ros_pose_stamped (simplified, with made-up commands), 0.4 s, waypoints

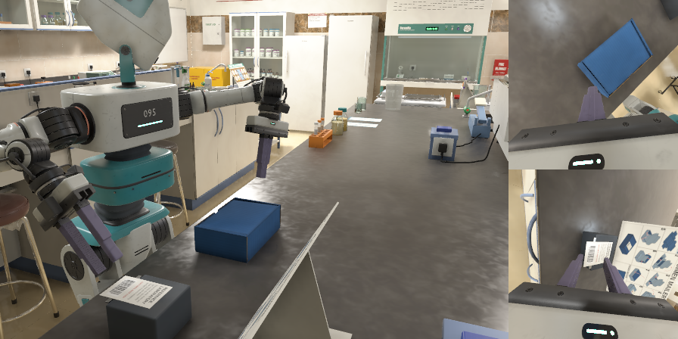R 446 -429 125, 63 11 -77, 75 13 64, 50. L 446 147 149, 4 -30 -95, -39 -88 27, 0. Base. Camera 1097 -916 544, -51 81 -29, 84 54 0
right_pose: {position: {x: 0.4461, y: -0.4294, z: 0.1247}, orientation: {x: 0.605, y: 0.719, z: 0.261, w: 0.221}}
right_gripper: {position: 0.0497}
left_pose: {position: {x: 0.4463, y: 0.1473, z: 0.1488}, orientation: {x: 0.969, y: -0.193, z: 0.049, w: 0.147}}
left_gripper: {position: 0.0000}
base: {forward: 0.0000, left: 0.0000, turn_left: 0.000}

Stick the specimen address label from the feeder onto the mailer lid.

right_pose: {position: {x: 0.4782, y: -0.4238, z: 0.0850}, orientation: {x: 0.605, y: 0.719, z: 0.261, w: 0.221}}
right_gripper: {position: 0.0447}
left_pose: {position: {x: 0.4463, y: 0.1472, z: 0.1488}, orientation: {x: 0.969, y: -0.192, z: 0.049, w: 0.147}}
left_gripper: {position: 0.0006}
base: {forward: -0.0001, left: 0.0001, turn_left: 0.000}
